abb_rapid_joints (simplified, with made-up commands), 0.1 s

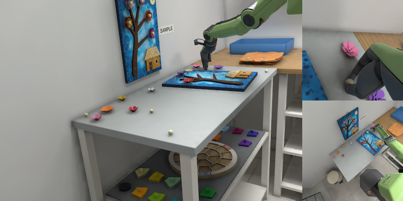R joints 44 32 29 -47 39, 599 -564 15, 0 0 -100, 56 -83 0, 3, tips 15 33 124, 16 58 126, 7 44 71, -10 40 63. Torso joints 737. Base. Camera 24 913 379, 51 -80 -32, -85 -51 -10
MoveAbsJ [44.2,31.7,28.7,-47.1,38.8], v10, fine, tool0;
g_MoveTo 2.8;
Set_thumb [15.0,33.1,124.0];
Set_index [15.9,58.2,125.5];
Set_middle [6.7,43.6,70.8];
Set_ring [-10.0,40.3,63.1];
Set_torso [737.5];
Set_base [0.0,0.0,0.0];

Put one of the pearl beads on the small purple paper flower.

MoveAbsJ [43.8,31.8,29.9,-48.1,39.1], v50, fine, tool0;
g_MoveTo 0.5;
Set_thumb [14.9,35.3,124.2];
Set_index [16.5,55.4,125.6];
Set_middle [6.7,43.5,70.3];
Set_ring [-10.0,40.3,63.5];
